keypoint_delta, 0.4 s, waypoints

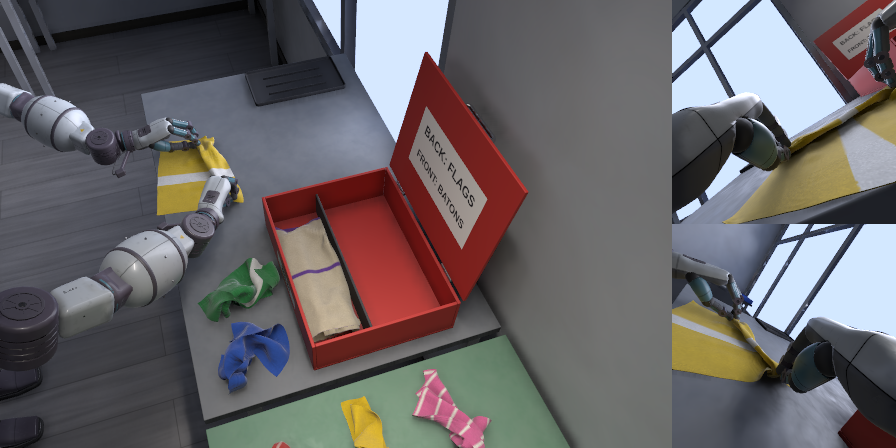R -303 1222 1071, 15 82 55, 22 -58 79, 0, tips 16 57 150, 29 64 154, 6 66 153. L -432 1222 1289, 74 62 27, -58 79 -20, 0, tips 21 -52 152, 28 -70 154, 6 -65 153. Base. Camera 1254, 0 78 63, 100 0 0

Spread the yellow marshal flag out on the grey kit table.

R500500500499500500499500500t508521491i500483492m501492496 L500501501500500500500500500t504475489i501518492m501505497 B500500500
